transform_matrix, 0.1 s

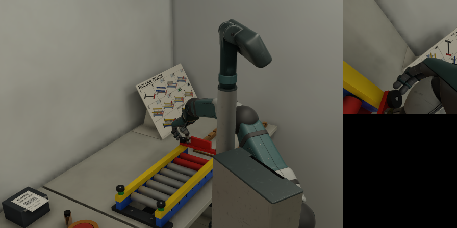R 124 748 105, 27 8 -96, -26 96 0, 38, tips 15 21 124, 24 73 125, 7 74 125. Base. Camera -663 -655 955, 42 81 -41, 88 -47 -2
matrix: -0.927 -0.263 0.267 0.124 -0.252 0.965 0.075 0.748 -0.277 0.003 -0.961 0.105; gripper: 0.038; thumb: 0.015 0.021 0.124; index: 0.024 0.073 0.125; middle: 0.007 0.074 0.125
base: 0.000 0.000 0.000

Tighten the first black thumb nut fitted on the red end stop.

matrix: -0.928 -0.263 0.264 0.124 -0.252 0.965 0.076 0.748 -0.275 0.004 -0.962 0.105; gripper: 0.029; thumb: 0.015 0.025 0.124; index: 0.023 0.068 0.125; middle: 0.007 0.069 0.125
base: 0.000 0.000 -0.001
